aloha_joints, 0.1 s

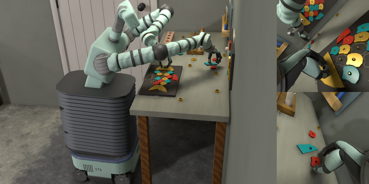R joints 126 20 -90 39 125 -62 20, 728 96 35, -1 0 -100, 74 68 0, 41, tips 13 13 105, 18 66 105, 4 66 105. L joints 138 45 -87 131 118 -113 163, 442 16 39, -1 0 -100, -98 -18 0, 22, tips 12 -22 104, 18 -56 105, 4 -56 105. Torso joints 68. Base. Camera 740 -1759 897, -22 84 -50, 97 22 -6
[2.409, 0.779, -1.510, 2.283, 2.066, -1.980, 2.846, 0.27, 0.012, -0.022, 0.104, 0.018, -0.056, 0.105, 0.004, -0.056, 0.105, 2.199, 0.345, -1.579, 0.689, 2.178, -1.074, 0.348, 0.50, 0.013, 0.013, 0.105, 0.018, 0.066, 0.105, 0.004, 0.066, 0.105, 0.068, 0.000, 0.000, 0.000]

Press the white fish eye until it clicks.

[2.427, 0.795, -1.500, 2.277, 2.090, -1.981, 2.826, 0.28, 0.012, -0.021, 0.105, 0.018, -0.056, 0.105, 0.004, -0.057, 0.105, 2.199, 0.345, -1.579, 0.690, 2.178, -1.074, 0.349, 0.51, 0.013, 0.012, 0.105, 0.018, 0.065, 0.105, 0.004, 0.066, 0.105, 0.068, 0.000, 0.000, 0.000]
